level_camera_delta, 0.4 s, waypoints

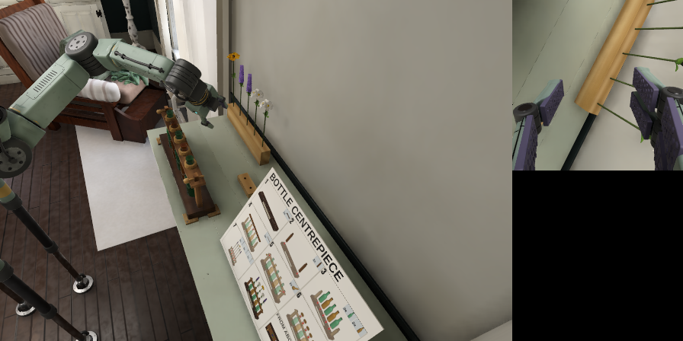R -100 539 802, 23 79 57, 41 -61 68, 68. Base. Camera 781, 4 70 71, 100 -6 0

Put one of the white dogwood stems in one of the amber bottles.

R552496496539548536500 B500500500
